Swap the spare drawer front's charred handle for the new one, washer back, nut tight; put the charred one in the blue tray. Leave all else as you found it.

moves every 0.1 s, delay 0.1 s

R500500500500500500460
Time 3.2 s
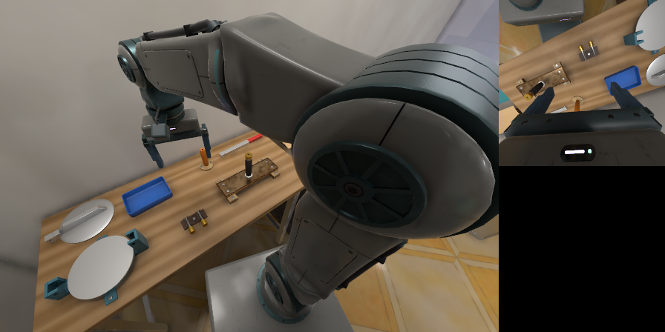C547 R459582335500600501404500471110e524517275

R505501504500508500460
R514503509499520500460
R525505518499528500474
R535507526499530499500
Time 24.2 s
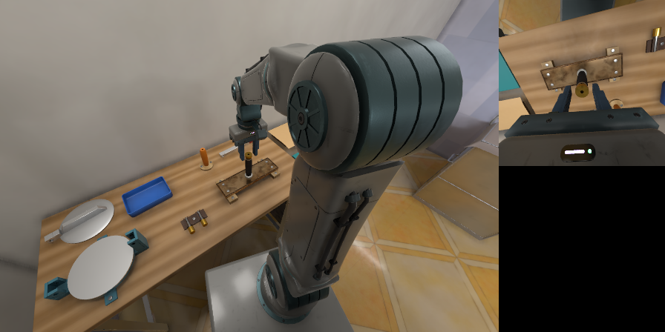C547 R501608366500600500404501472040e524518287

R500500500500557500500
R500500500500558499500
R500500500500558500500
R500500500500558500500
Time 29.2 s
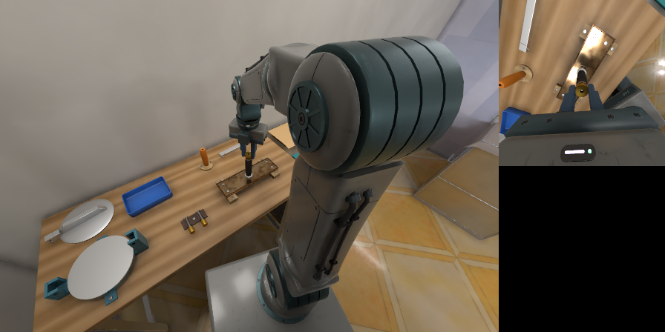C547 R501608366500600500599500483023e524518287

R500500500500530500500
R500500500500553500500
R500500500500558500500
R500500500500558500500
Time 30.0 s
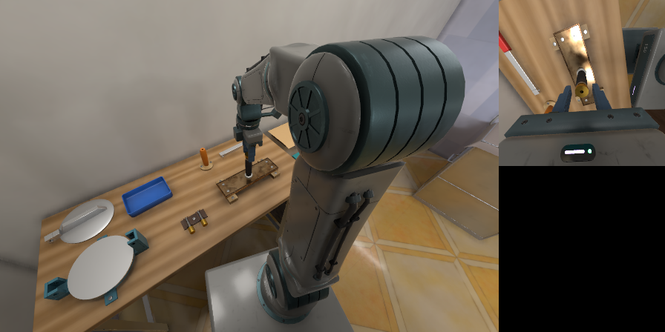C547 R501608366500600500516500401040e524518287

R500500500500557500500
R500500500500558500500
R500500500500558499500
R500500500500558499500
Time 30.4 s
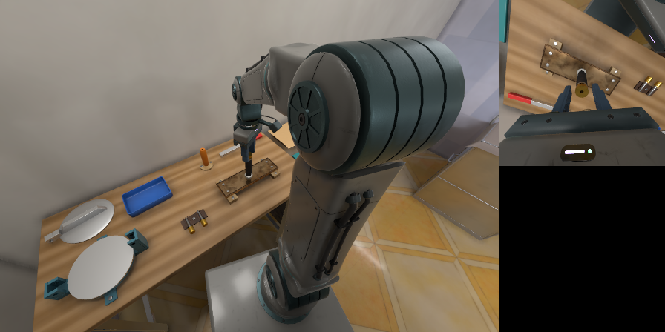C547 R501608366500600501438500421040e524518287

R500500500500558500500
R500500500500558500500
R500500500500557500500
R500500500500557500500
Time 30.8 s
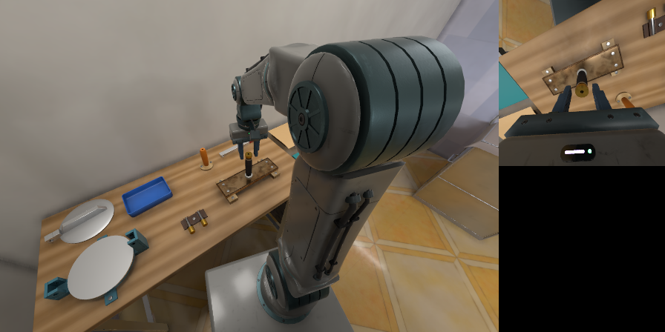C547 R501608366500600500400500492040e524518287

R500500500500558500500
R500500500500558500500
R500500500500558499500
R500500500500558499500
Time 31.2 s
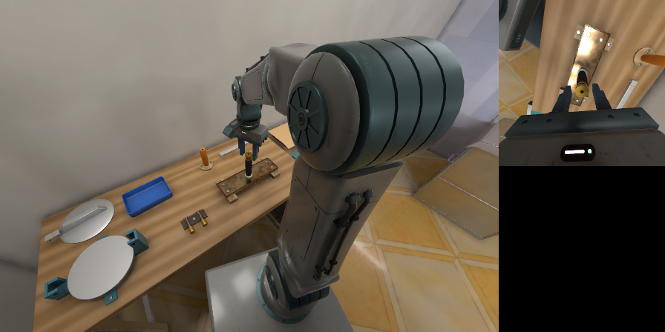C547 R501608366500600500427500568040e524518287

R500500500500558500500
R500500500500558500500
R500500500500557500500
R500499500500557499500
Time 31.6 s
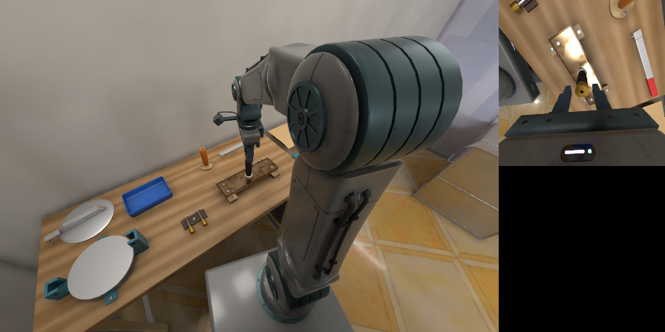C547 R501608366500600500501500600040e524518287

R500500500500558499500
R500500500501558499500
R500500500501554500500
R500499500500535500500
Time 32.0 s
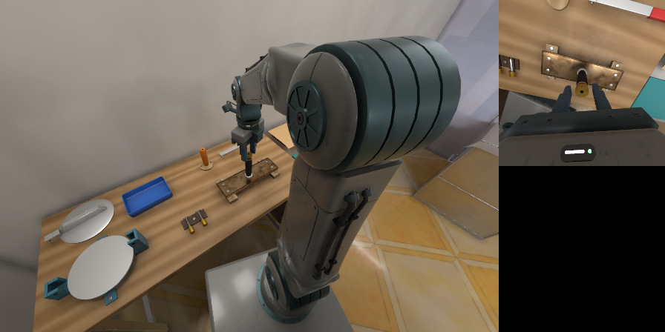C547 R501608366501600500574499568040e524518287

hold
R500500501500502500500
R501500500500500500460
hold
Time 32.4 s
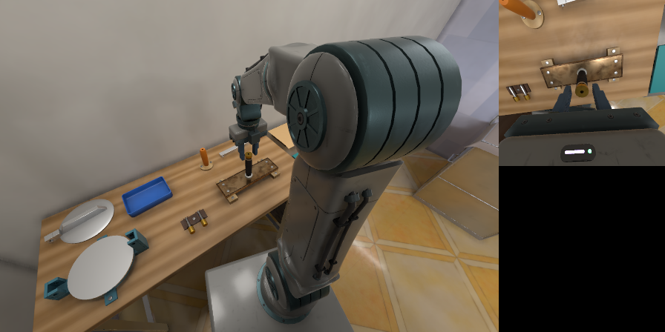C547 R501608366500600500586500551040e524518287

R500500500
hold
hold
hold
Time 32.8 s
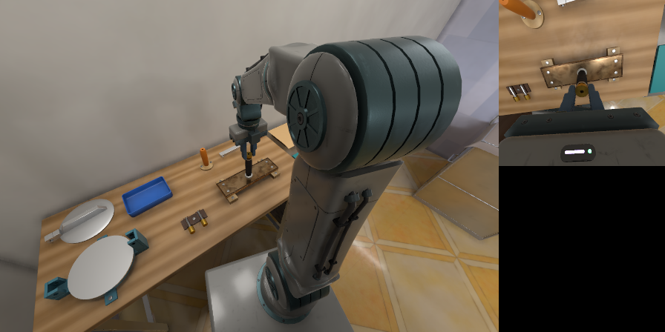C547 R501608366500600500586500551023e524518287

R500500500500478500500
R500500500500456500500
R500500500500445501500
R500500500500444501500
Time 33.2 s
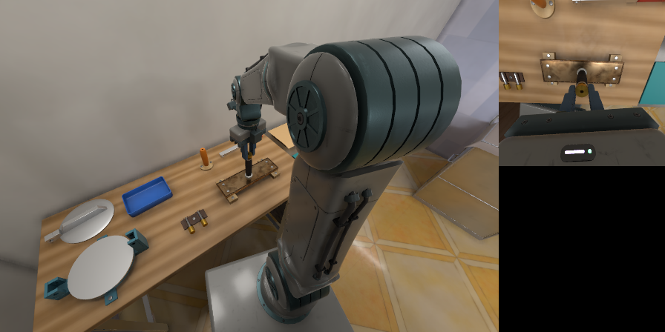C547 R501608366501600500560500580023e524518287

R500500500500444501500
R500500500500445501500
R500500500500445501500
R500500500500444501500
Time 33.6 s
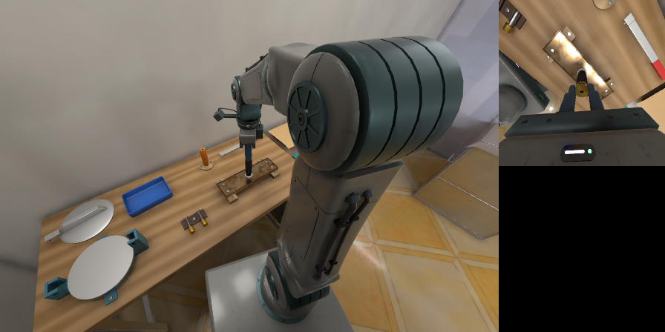C547 R501608366500600501485499599023e524518287

R500500500499444501500
R500500500499444500500
R500500500500445500500
R500500500500445500500
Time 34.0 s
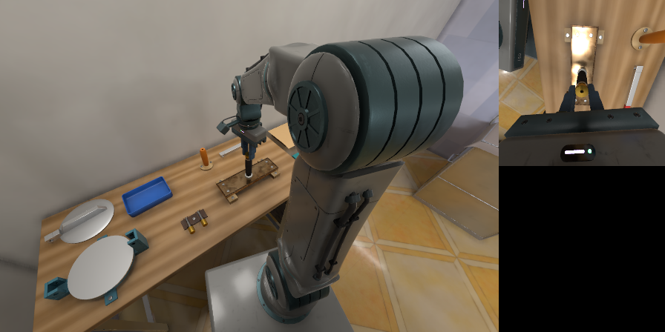C547 R501608366500600500418500558023e524518287

R500500500500444500500
R500500500500444501500
R500500500500444501500
R500500500499445500500
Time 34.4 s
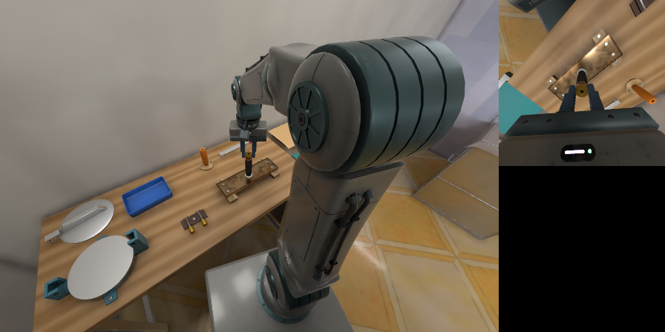C547 R501608366500600501402500482023e524518286

R500500500499445500500
R500499501500444501500
R501498500500444501500
R501498500500445501500
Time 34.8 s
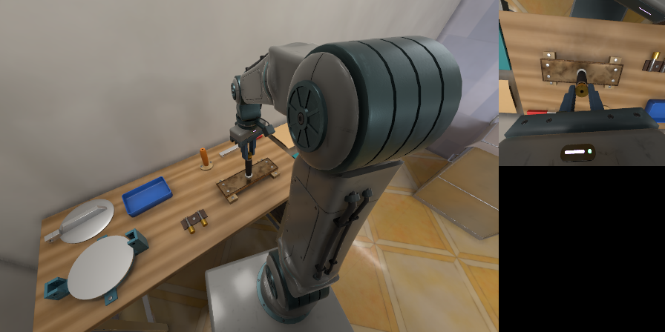C547 R501607366500600500444500417023e524518287

R500498500500445500500
R500498500500448500500
R500499500500466500500
hold
